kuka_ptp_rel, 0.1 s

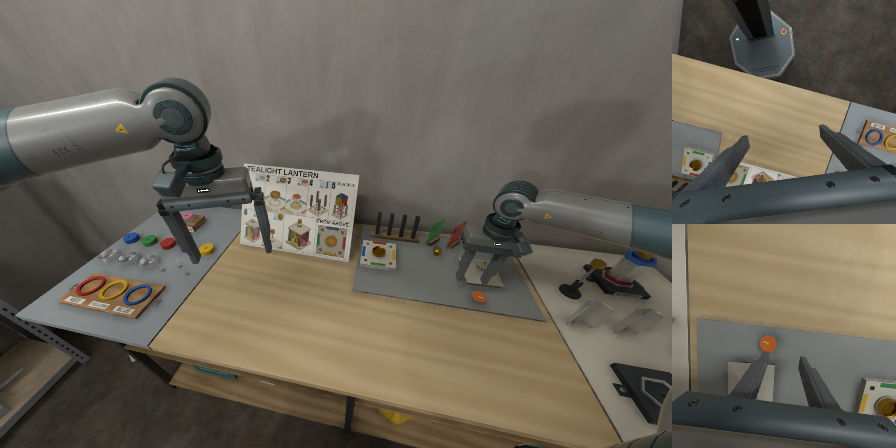R joints 90 80 -97 115 -94 83 -119, 474 -486 84, 0 0 -100, 42 91 0, 55. L joints 104 33 -83 114 -73 98 -97, 509 115 282, 0 0 -100, 0 100 0, 128. Torso joints 725. Base. Camera 139 -20 613, 77 -16 -62, -21 -98 0

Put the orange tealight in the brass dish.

R: PTP_REL {A1 -0.98, A2 0.65, A3 -0.43, A4 0.04, A5 -0.72, A6 -1.20, A7 -0.49}
L: PTP_REL {A1 -0.03, A2 0.01, A3 -0.01, A4 -0.05, A5 -0.02, A6 0.00, A7 -0.07}
